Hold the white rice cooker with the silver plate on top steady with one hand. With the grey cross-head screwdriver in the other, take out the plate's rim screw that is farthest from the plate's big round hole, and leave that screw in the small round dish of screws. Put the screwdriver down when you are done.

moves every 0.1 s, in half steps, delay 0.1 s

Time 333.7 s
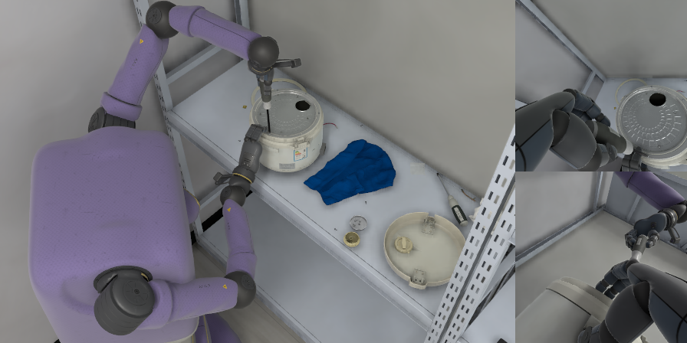C551 R485823540545533583516406529053t517505606i526573607m507573607e468828422 L491771542501599489520489403021t517479605i526443606m507442606e429728559

L501484496498536500500
L505484497498562500500
L509488496498586500500e471510534
L509494494498598500500e467516543
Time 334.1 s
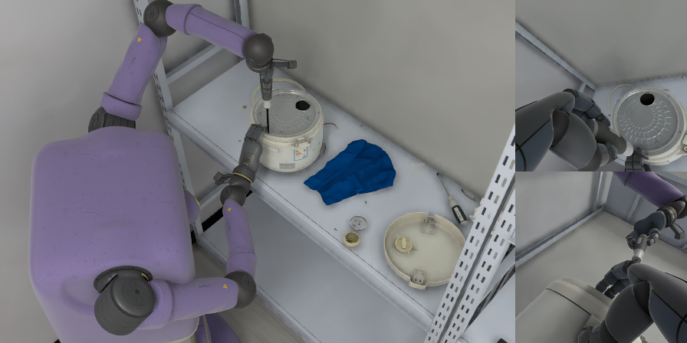C551 R485823540545534583516406529053t517505606i526573607m507573607e468828422 L492769542497599489486489402021t517479605i526442606m507442606e424729564

L508496492500602498500e471528548
L508498490500602498500e475536548
L507498488500602500500e480540544
L505496486498602500500e485542541
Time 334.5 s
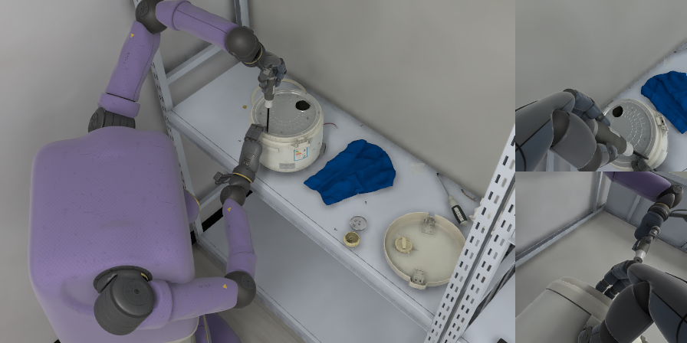C551 R485823540545534583516406529053t517505606i526573607m507573607e468828422 L494769541492599493429489431021t517479605i526442606m507442606e419734572

L502496485498602500500e490542535
L500498484500602500500e499540527
L498496484500602500500e507538519
L494496485500604500500e516536513
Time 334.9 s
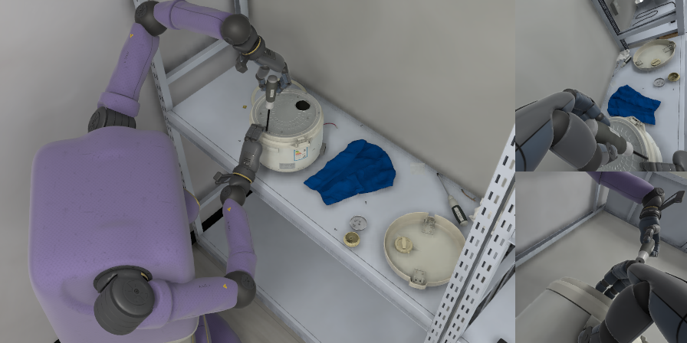C551 R485823540545534582516406529053t517505606i526573607m507573607e468828422 L495769539489599501401489498021t517479605i526442606m507442606e417742579

L493496487500602500500e524528504
R500496498 L491496488500602498500
L488498486500602498500
L487498491500604500500
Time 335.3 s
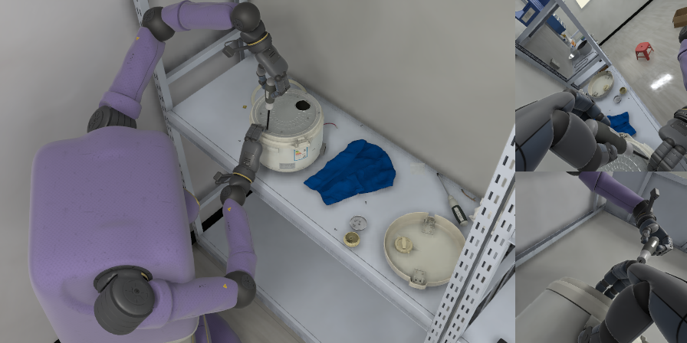C551 R485823540545534582516406529053t517505606i526573607m507573607e468828422 L494769536494599508426490567021t517479605i526442606m507442606e421749581

L488496493500604500500e553510472
L486496493500602500500e551504467
L486498495500596500500e549506465
L489502497500572500500e540506471
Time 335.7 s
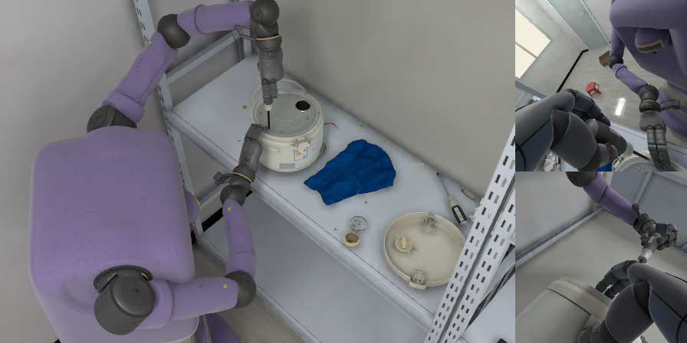C551 R485823540545534582516406529053t517505606i526573607m507573607e468828422 L492769535501599510493490599021t517479605i526442606m507442606e431752576

L493502498500548500500
L494502500500524500500
L498502499
L498502499
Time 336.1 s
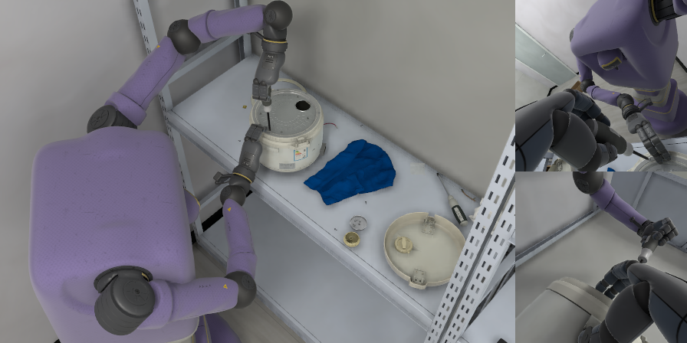C551 R485823540545534582516406529053t517505606i526573607m507573607e468828422 L491770535505600509532490594021t517479605i526442606m507442606e437753572

hold
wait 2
L497498497
hold
L497502497
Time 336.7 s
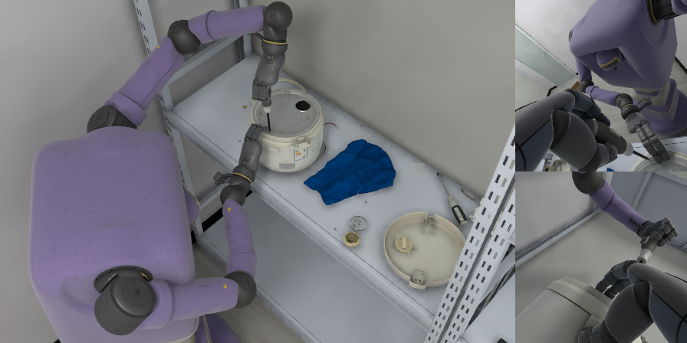C551 R485823540545534582516406529053t517505606i526573607m507573607e468828422 L491770535505599509532490594021t517479605i526442606m507442606e437753572

L499504496
hold
L497500497502498500500
L500500498502488500500
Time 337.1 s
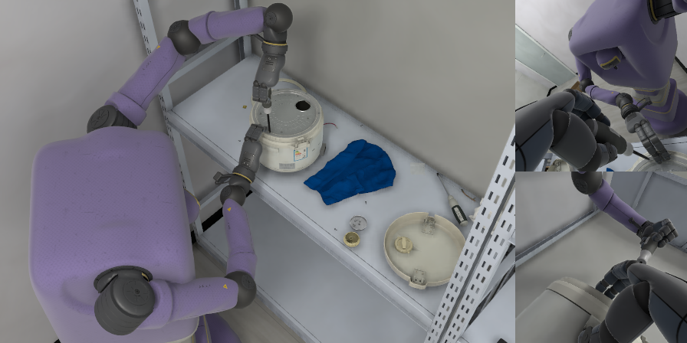C551 R485823540545534582516406529053t517505606i526573607m507573607e468828422 L491771535505599509531490594021t517479605i526442606m507442606e436754573

L501498498500476500500
L503500497500456500500
L506500499502436500500e466496523
L506500499502424500500
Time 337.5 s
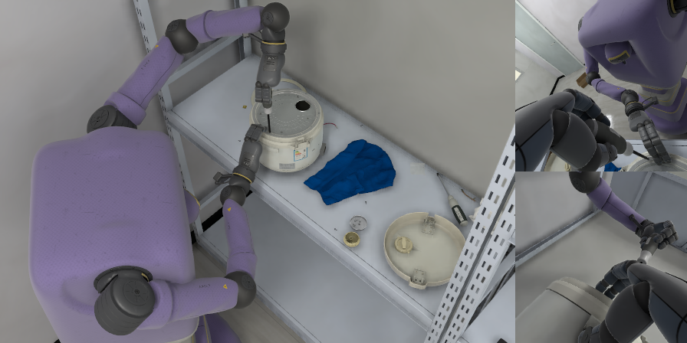C551 R485823540545534583516406529053t517505606i526573607m507573607e468828422 L491772535502599510507490599021t517479605i526442606m507442606e432754576

L506500500500420500500
L507500502500420500500e462490520
L507500502502418500500
L507500502502418500500
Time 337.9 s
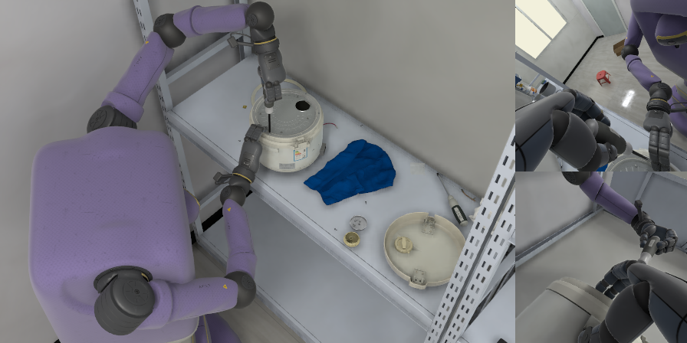C551 R485823540545534583516406529053t517505606i526573607m507573607e468828422 L493772536497600509458490590021t517479605i526442606m507442606e425752580

L505500505502418500500
L504500507502418500500e476478502
L501500506502420501500e481474497
Rt503530496 L500500506500420502500
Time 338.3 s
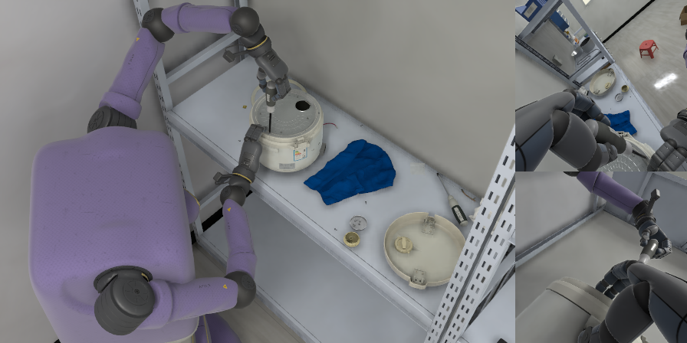C551 R485823540545533583516406529053t517505606i526573607m507573607e468828422 L495771537492600506411490544021t517479605i526442606m507442606e418747582

L500500506500418502500
L498500509502418501500e500468482
L496500507502418501500e504464476
L494500508500418502500
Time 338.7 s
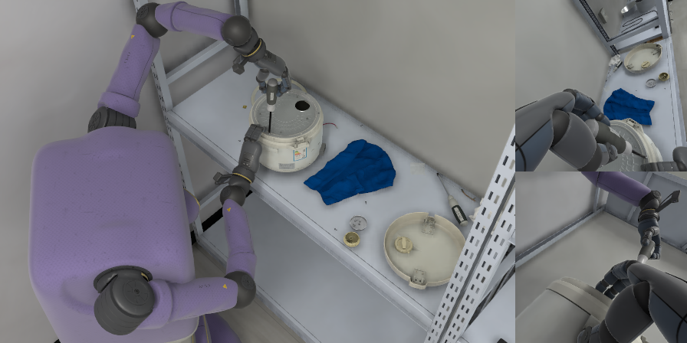C551 R485823540545533583516406529053t517504606i526573607m507573607e468828422 L495771539490600500401490494021t517479605i526442606m507442606e417743580

L493500506500418502500
L491500504502418501500e520464464
L491500504500418502500e523464459
L488500503500418502500e527470458
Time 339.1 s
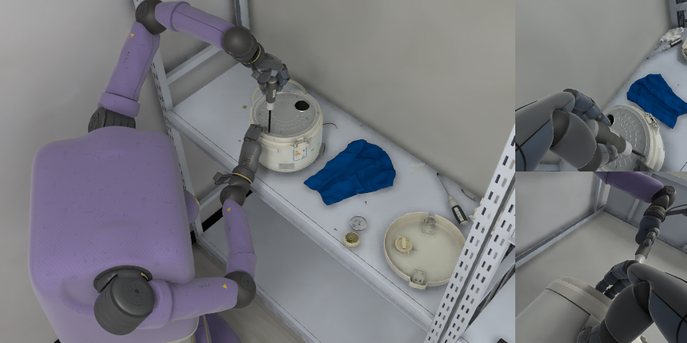C551 R485823540545533583516406529053t517504606i526572607m507572607e468828422 L494771541492600495422490438021t517479605i526442606m507442606e419736574

L488500501500418502500e531476457
L487500499500420502500e531480459
L489500499499428502500e530484462
L491500496499446502500
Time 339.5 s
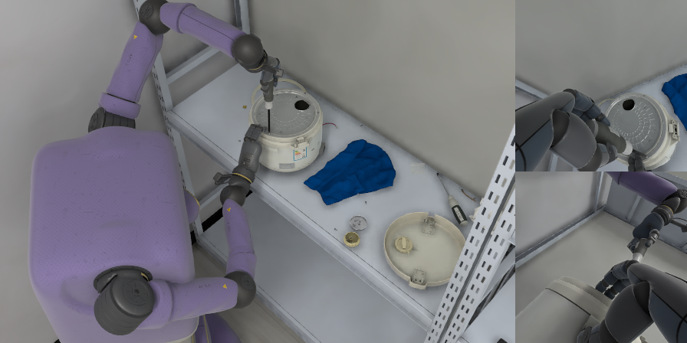C551 R485823540545533583516406529053t517504606i526572607m507572607e468828422 L493771542497600491470490405021t517479605i526442606m507442606e424730565

Rt501531495i500483496m500492499 L493498496499464502500
L495496495499482502500
L497492495498496500500
L499486494498516500500
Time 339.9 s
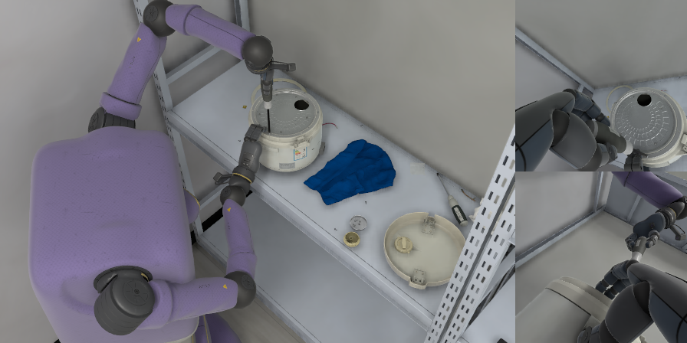C551 R485823540545533583516406529053t517504606i526573607m507573607e468828422 L492771542499599490499490401021t517479605i526442606m507442606e427729561

L503482495498538500500
L507486494498566500500
L509490494498590500500e473520542
L508494492498602500500e470528547
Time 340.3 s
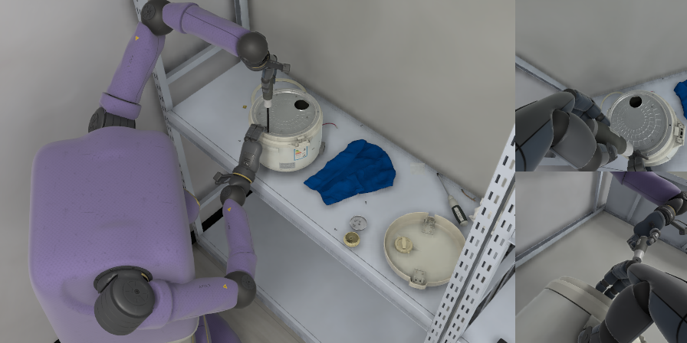C551 R485823540545534583516406529053t517505606i526573607m507573607e468828422 L493769542496599490472489405021t517479605i526442606m507442606e424730565

L507494488498606500500e473536548
L507498486500608500500e479542547
L504498484500608498500e483544541
L501498485498604500500e492544533
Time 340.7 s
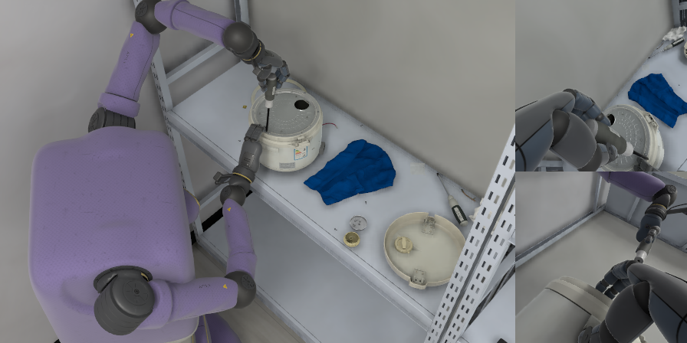C551 R485823540545534583516406529053t517505606i526573606m507573606e468828422 L495769540490599496413489451021t517479605i526442606m507442606e418737575

L498496484498604500500e502540524
L498496484500602500500
L494496485500602498500e528544512
L493498487500602500500
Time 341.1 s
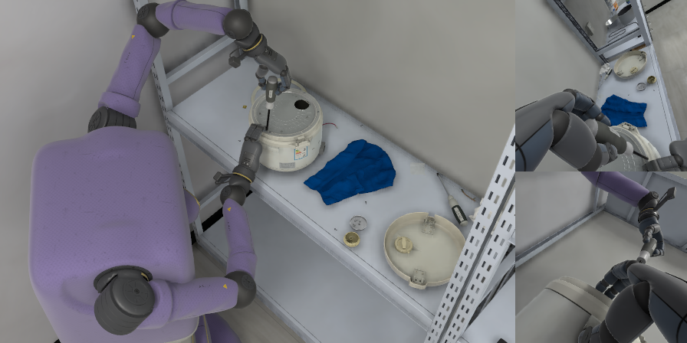C551 R485823540545534583516406529053t517505606i526573606m507573606e468828422 L495768538490599504404489525021t517479605i526442606m507442606e418745580

L491498488500602500500
L489496488500604500500
L487496491500606498500
L486498493500606498500e550502469
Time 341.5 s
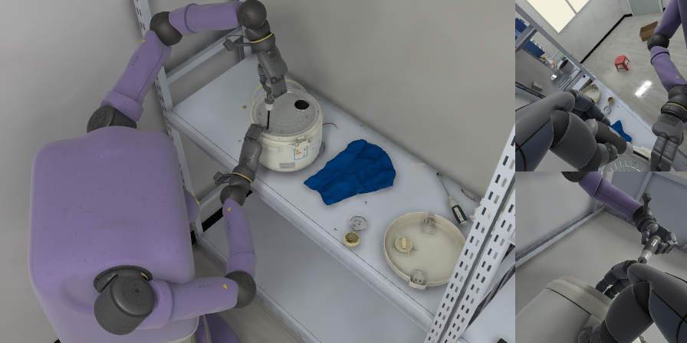C551 R485823540545534583516406529053t517505606i526573606m507573606e468828422 L493768536496599509447490584021t517479605i526442606m507442606e426752580

L484498496500604500500e547496464
L486498495500586500500e543500467
L491502496500560500500e533506475
L494504500500534500500e519502485
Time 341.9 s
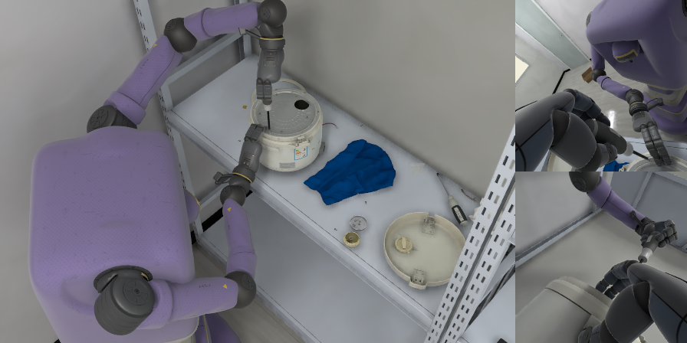C551 R485823540545534583516406529053t517505606i526573606m507573606e468828422 L491769535504599509517490598021t517479605i526442606m507442606e435753574

L498504499
hold
L497498497502500500500
hold
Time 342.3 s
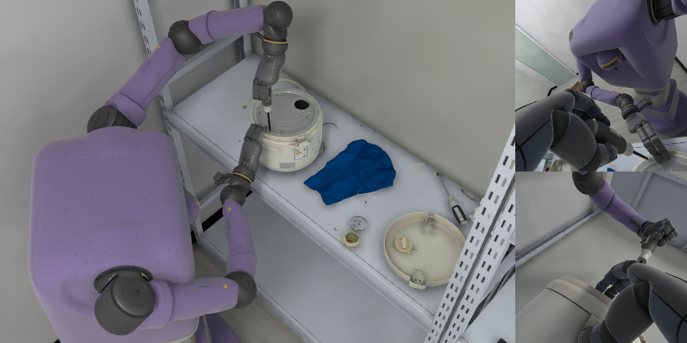C551 R485823540545534583516406529053t516505606i526573606m507573606e468828422 L491770535505600509531490594021t517479605i526442606m507442606e437754572

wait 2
L497498497
L497500497
Rt503530496i500482496m500491499 L498502499
L498502499
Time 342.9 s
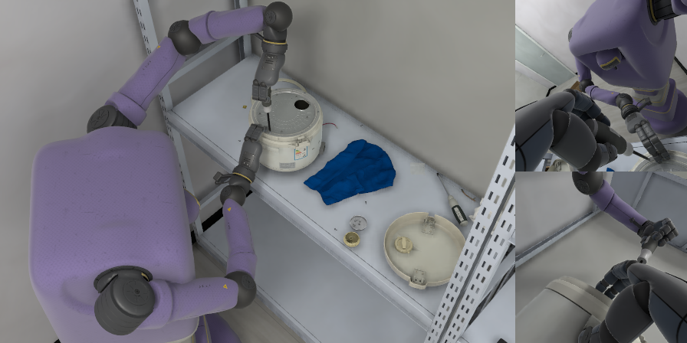C551 R485823540545534583516406529053t516505606i526573606m507573606e468828422 L491770535505599509532490594021t517479605i526442606m507442606e437754572

L497502497
hold
L499500496500498500500
L500500498500488500500
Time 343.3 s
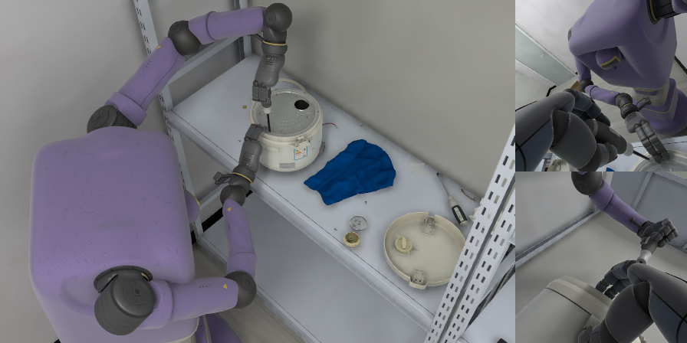C551 R485823540545534583516406530053t517505606i526573606m507573606e468828422 L490771535505599509532490594021t517479605i526442606m507442606e437754573

L501500498500476500500
L503500497500454500500
L506500499502436500500
L508500500502424500500e463492524
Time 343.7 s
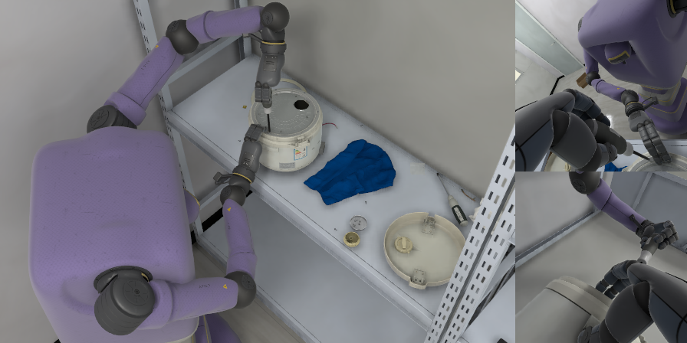C551 R485823540545534583516406530053t517505606i526573606m507573606e468828422 L491771535503599510513490599021t517479605i526442606m507442606e434755575

L508500500500420500500e462488522
L506500500500418500500
L507500502502420500500
L507500504502420500500
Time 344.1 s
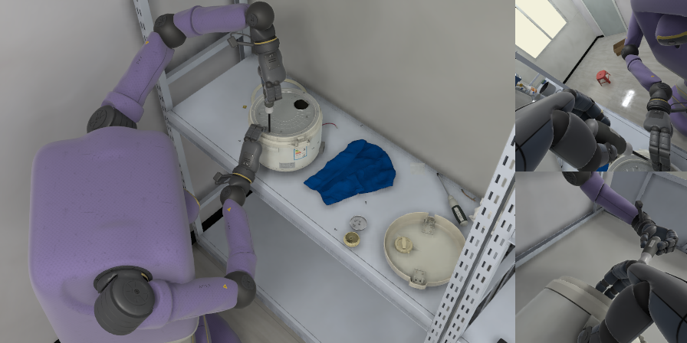C551 R485823540545533583516406529053t517505606i526573606m507573606e468828422 L493771536497599510457490590021t517479605i526442606m507442606e426753580

L505500505502418500500e469482508
L501500506502418500500
L501500506502418500500
L502500508500418502500
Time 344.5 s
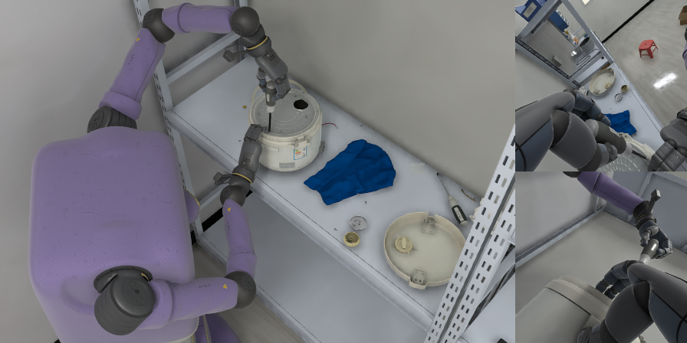C551 R485823540545533583516406529053t517505606i526573606m507573606e468828422 L495771537492600506411490544021t517479605i526442606m507442606e418749582

L500500508500418502500e493472489
L498500507502418501500e498468484
L495500505502420501500
L493500506500418502500
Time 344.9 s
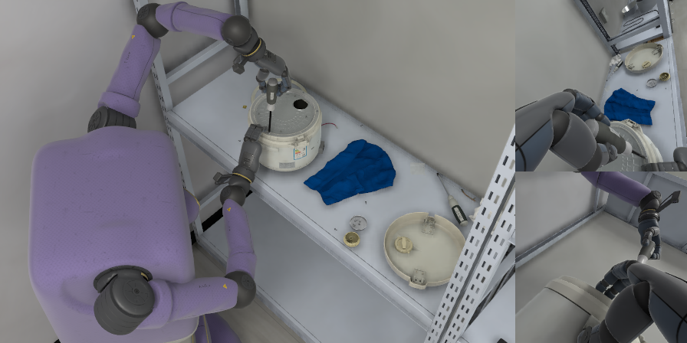C551 R484823540545533583516406529053t517504606i526573606m507573606e468828422 L495771539490600501401490493021t517479605i526442606m507442606e417744580

L494500508500418502500e515466469
L491500506500418502500e518464465
L491500504500418502500e523466461
L488500503500418502500
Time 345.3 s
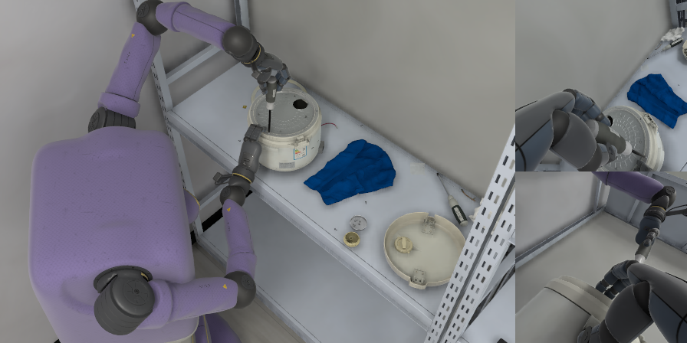C551 R484823540545533583516406529053t517504606i526573606m507573606e468828422 L494771541492600494422490438021t517479605i526442606m507442606e419737574

L488500501500420502500
L487500499500422502500
L489500497499426502500e529482460
L491500496499444502500
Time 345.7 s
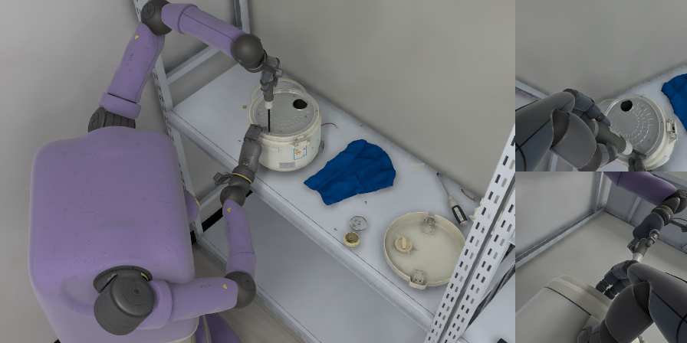C551 R484823540545533583515406529053t517504606i526573606m507573606e468828422 L493771542497600491470490405021t517479605i526442606m507442606e425732567

L493498496499464502500
L495496495499482502500
L497492495499498502500
L499488494498518500500
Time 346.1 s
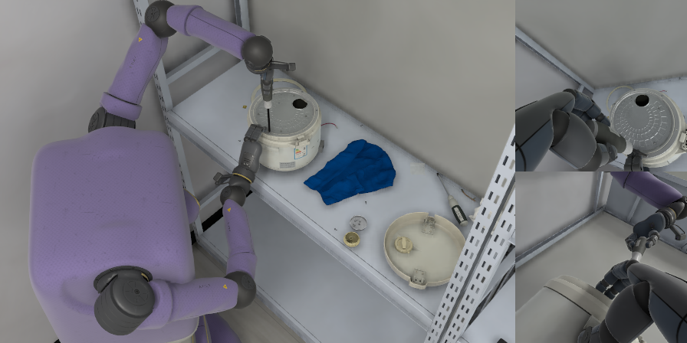C551 R485823540545533583515406529053t517504606i526573606m507573606e468828422 L492771542499599490499490401021t517479605i526442606m507442606e427730562

L502484493498538500500t503464484
L505484495498566500500
L509488494498590500500e473520540
L510494491498602500500e470528547
